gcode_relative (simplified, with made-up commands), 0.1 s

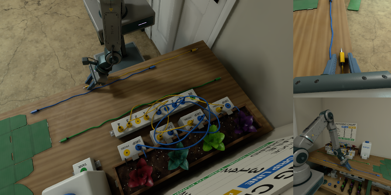R 416 -278 16, -3 -71 -71, -100 4 0, 28. Camera 891 -186 714, -37 18 -91, 43 90 0

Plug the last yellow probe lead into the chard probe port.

G91 G1 X0.0 Y0.0 Z0.0 A0.0 B0.0 C0.0 S28.4
